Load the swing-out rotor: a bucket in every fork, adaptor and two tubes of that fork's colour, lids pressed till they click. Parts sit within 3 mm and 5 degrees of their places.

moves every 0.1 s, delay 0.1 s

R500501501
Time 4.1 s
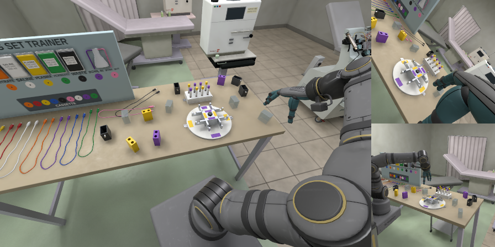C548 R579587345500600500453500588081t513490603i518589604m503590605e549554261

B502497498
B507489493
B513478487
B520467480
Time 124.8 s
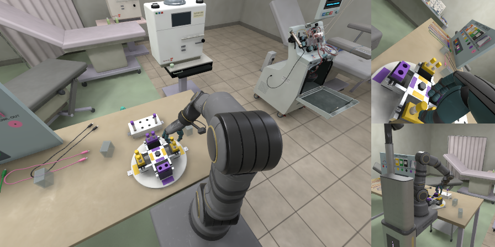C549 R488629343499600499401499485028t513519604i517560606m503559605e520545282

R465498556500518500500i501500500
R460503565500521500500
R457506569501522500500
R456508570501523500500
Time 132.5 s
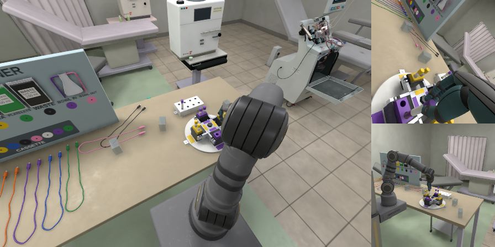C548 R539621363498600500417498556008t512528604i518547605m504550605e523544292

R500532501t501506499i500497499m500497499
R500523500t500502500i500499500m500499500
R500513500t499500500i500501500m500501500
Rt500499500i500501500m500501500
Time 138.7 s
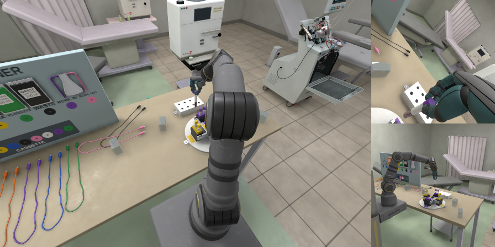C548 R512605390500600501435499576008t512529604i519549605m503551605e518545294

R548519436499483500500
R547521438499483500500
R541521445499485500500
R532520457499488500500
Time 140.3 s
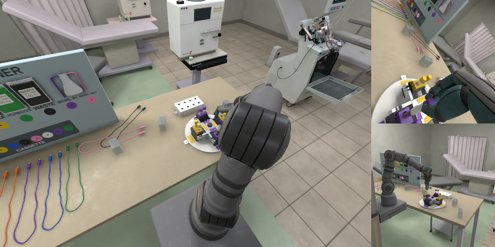C548 R534619360497600500417498555008t514530604i518550605m503551604e521543287

R500536500t501507498i500494498m501498500
R500532500t501505499i500495499
R500523500t500502500i500498500m500499500
R500513501t500500499i499500500m499500500
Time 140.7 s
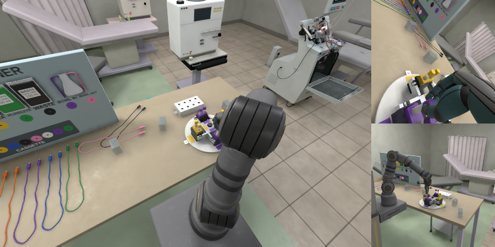C548 R534630359497600500417498555009t513529604i518550605m504551605e522544292

Rt500499500i500501500m499502500
Rt500499499i500502499m500503499
Rt500498500i500503500m500503500
Rt500494500i500507500m500506500
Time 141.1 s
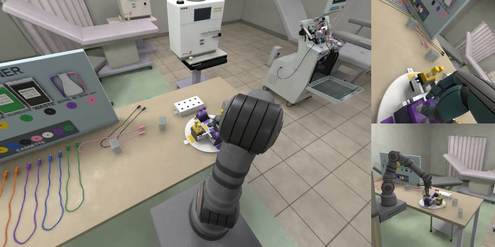C548 R534633360497600500417498555012t513527604i517551606m503553605e522545293

Rt500492500i500509500m500507500
Ri500507500m500505500
hold
Ri500501500
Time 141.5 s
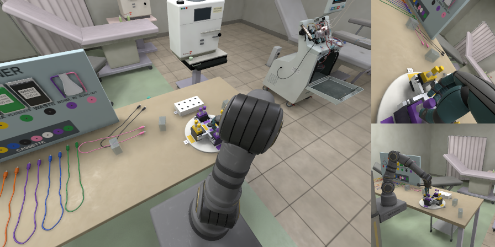C548 R534633360497600500417498555026t513521604i517559605m503559605e522545293

R500497500t500496501i500503500m501504501
R500488500t500490501i500509500m501509501
R495480501500499500500t500490500i500509500m500510500
R484478504500496500500m500507500
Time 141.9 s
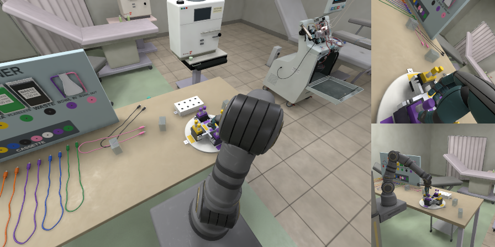C548 R534631360497600500417498555039t513514605i517565606m504565606e522544291

R468482508500492500500
R449490513500488500500
R433496515500484500500
R423502515500481500500
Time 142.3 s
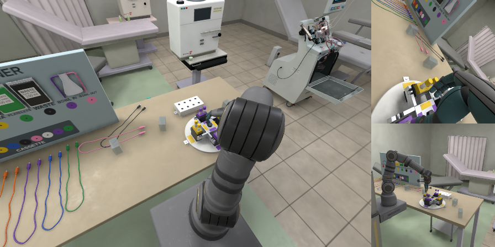C548 R523625362497600500412498548048t513509604i517569606m503570605e520544290

R419506513500480500500
R418509511500480500500
R417512508500480500500
R417513505501479500500
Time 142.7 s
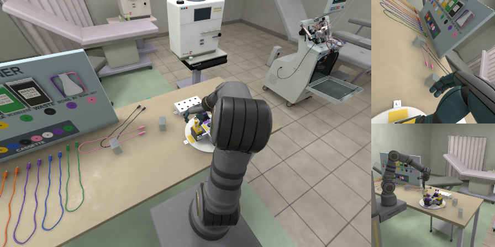C548 R498626367498600499404499527048t513509604i517570606m503570605e516545295

R417514502501479500500
R418515499501479500500
R418516496501479500500e474513525
R418516493501479500500e471516524
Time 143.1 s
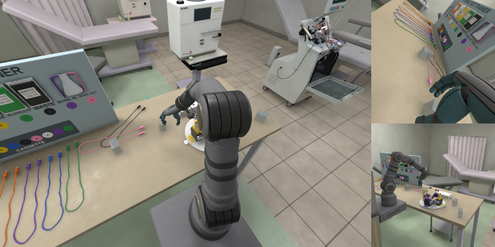C548 R471631367499600499400499504049t513509604i517570606m503570605e510548303

R419516490501479500500e469518523
R419516486500479500500
R420516483500479501500
R421515480500479501500
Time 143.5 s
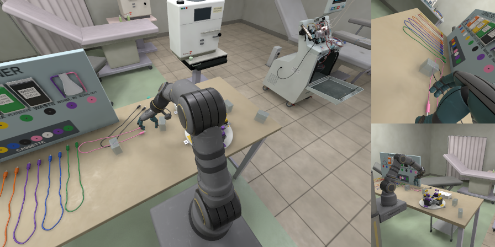C548 R445635364500600499402500481049t513509604i517570606m503570605e499555311

R422514477501479501500
R424512474501479500500
R431511473501481500500
R445508477501485500500
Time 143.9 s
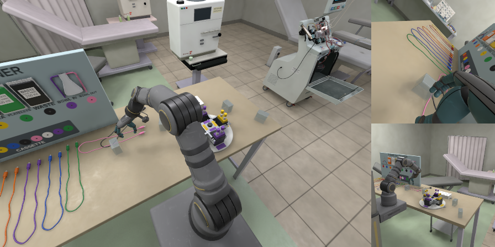C548 R423639358500600499408500460049t513509604i517570606m503570605e490562315

R461505483501490501500
R479503491500494501500
R491501496
R498501499
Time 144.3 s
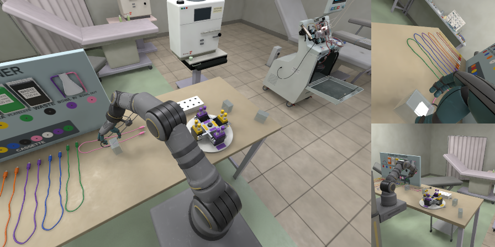C548 R408641352500600500415500448049t513509604i517570606m503570605e482569317

hold
hold
R501509501501501500500
R502516502501502500500
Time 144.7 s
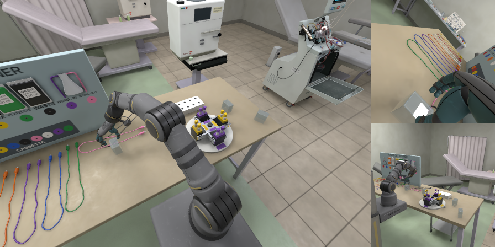C548 R407641351500600500415500447049t513509604i517570606m503570605e482570317

R502522502
R502523501t500504500i500498500m500497500
R501517500t500510500i500492500m500491500
R501511500t500513500i500488500m500488500
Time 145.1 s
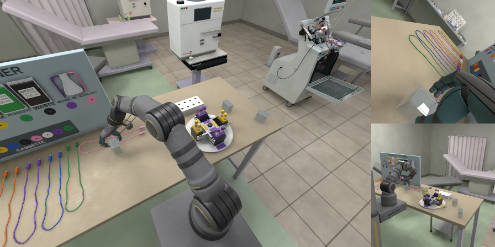C548 R408648352500600500414500448043t513512604i517567606m503567606e481571318

Rt500511500i500488500m500488500
Rt500503499i500498499m500499499
Rt500509498i500496498m500499498
Rt501516496i500493498m500497498
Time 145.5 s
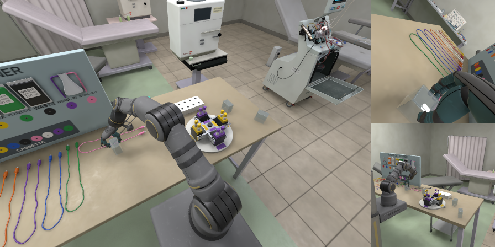C548 R408649352500600501414500449033t513517604i517562605m503562605e481572318

Ri500491498
Rt501515497i500490498m500494499
R501496501i500489498m500493499
R503486501500501500500
R514476506500506500500
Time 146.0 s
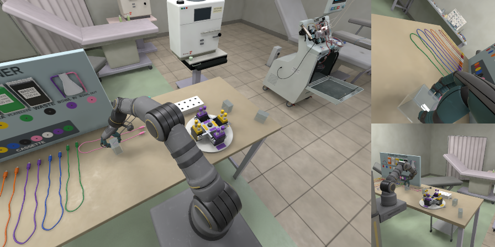C548 R408648352500600501414500449031t513518604i518561605m503562605e481572318

R531469513500513500500e521469486
R548467520500520500500
R561468525500525500500
R569470528500528500500
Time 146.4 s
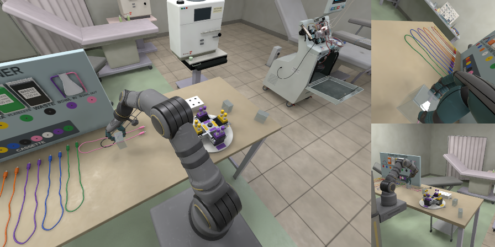C548 R418639356500600501408500461031t513518604i518561605m503562605e487564315

R573472530499530500500
R574473531499531500500
R574475530499531500500
R574475530500531500500
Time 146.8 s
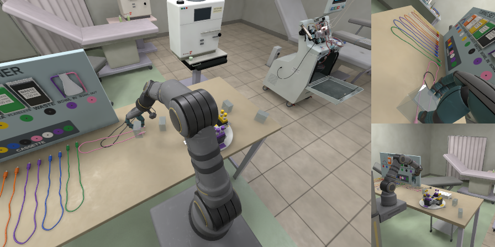C548 R441629365500600500400500494031t513517604i518561605m503562605e499553308

R574476530500531499500
R574476530500531499500
R574477531500531500500t502516496i499491498
R574478531500531500500
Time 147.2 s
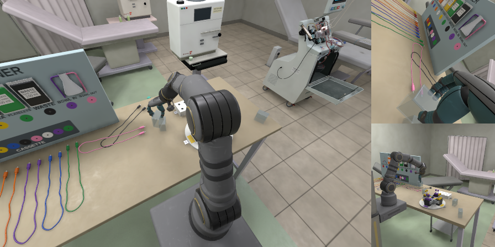C548 R464621375500600500404500528031t513517604i518561605m503562605e508547300

R575480531500531500500
R575483531500531500500
R576485531500532500500
R576490531500532500500
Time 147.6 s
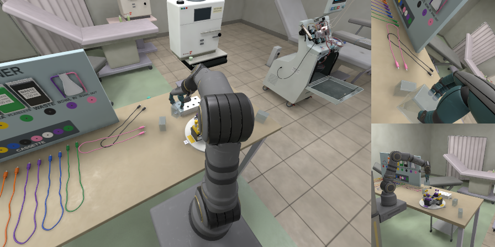C548 R488615385499600500420499559031t514518604i517561605m503561605e512546297

R575496531500531499500
R566503527500527499500
R552509522500521499500
R534510514500514500500
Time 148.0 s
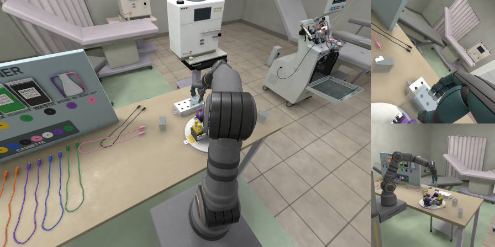C548 R512613395500600500443500582031t514518604i517561605m503561605e515547300

R518508508500508500500
hold
hold
hold
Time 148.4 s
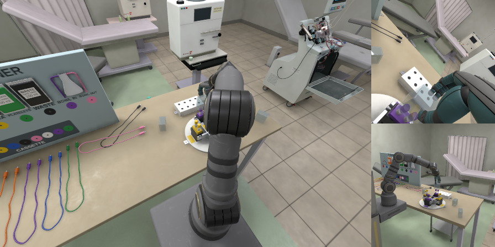C548 R518615397500600500452500588031t514518604i517561605m503561605e516548303

Rt500516496
R500503500t500519495i500488498m501493498
R500512500500499499500t501527491i500483495m501490496
R500523500500498498500t502528491i500482495
R500531500500497498500t502530490i500481494m500488496
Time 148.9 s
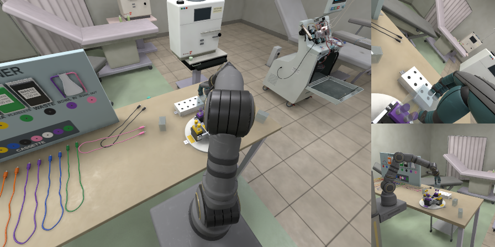C548 R518617397500600500451500587030t513518604i518561605m504561605e516548303

R500533500t503530490m500489497
R500524500500499499500
hold
hold
